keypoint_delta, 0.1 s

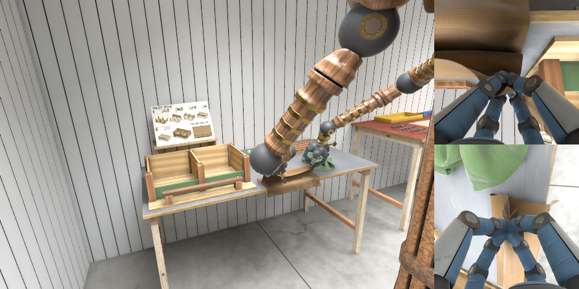R 557 602 1411, -12 91 41, -49 30 -82, 1, tips 0 -12 173, 11 0 172, 0 9 172, -9 -2 171. L 262 601 1319, -21 69 69, -54 51 -67, 0, tips 0 10 181, 10 2 184, -1 -10 184, -12 -2 183. Base. Camera 683, -2 30 96, 100 7 0

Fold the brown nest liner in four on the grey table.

R504509490497502495502499503t500518487i473500478m499473478r526502480 L503512488499495503499495503t500464473i446498455m501556455r553503456 B500500500
